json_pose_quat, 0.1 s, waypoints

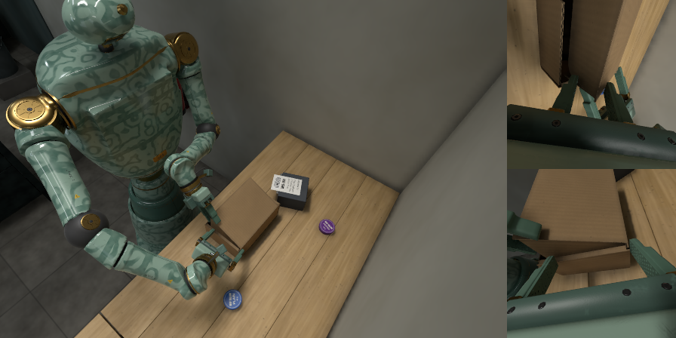R 530 -67 89, -18 82 -54, 98 12 -14, 110. L 451 -42 125, 67 -4 -74, 74 -3 67, 41. Base. Camera 809 -326 977, -36 50 -79, 78 62 4
{"right": {"position": [0.530, -0.067, 0.089], "rotation": [0.397, -0.608, -0.633, -0.268], "gripper": 0.110}, "left": {"position": [0.451, -0.042, 0.125], "rotation": [0.265, 0.675, 0.644, 0.243], "gripper": 0.041}, "base": [0.000, 0.000, 0.000]}

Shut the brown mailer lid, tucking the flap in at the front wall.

{"right": {"position": [0.530, -0.067, 0.088], "rotation": [0.397, -0.613, -0.629, -0.269]}, "left": {"position": [0.450, -0.041, 0.115], "rotation": [0.263, 0.675, 0.645, 0.243], "gripper": 0.040}}
